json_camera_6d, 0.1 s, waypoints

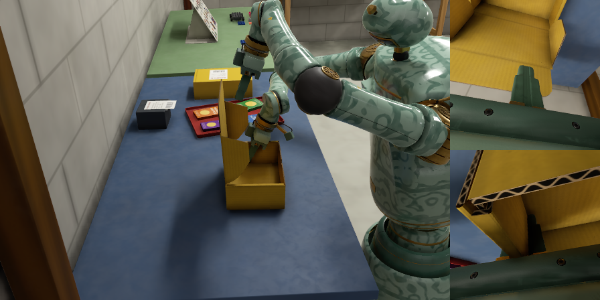R 74 24 1454, -38 80 47, -4 50 -87, 9. L 39 -143 1169, -30 82 48, -4 49 -87, 0. Base. Camera 768, -5 -87 -50
{"right": {"position": [0.074, 0.024, 1.454], "rotation": [0.925, 0.346, 0.160, -0.036, 0.496, -0.867], "gripper": 0.009}, "left": {"position": [0.039, -0.143, 1.169], "rotation": [0.952, 0.281, 0.119, -0.037, 0.494, -0.869], "gripper": 0.000}, "base": [0.000, 0.000, 0.000]}

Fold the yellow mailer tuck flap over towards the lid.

{"right": {"position": [0.072, 0.030, 1.459], "rotation": [0.922, 0.352, 0.161, -0.040, 0.501, -0.865], "gripper": 0.008}, "left": {"position": [0.020, -0.166, 1.168], "rotation": [0.952, 0.281, 0.119, -0.037, 0.494, -0.869], "gripper": 0.000}, "base": [0.000, 0.000, 0.000]}
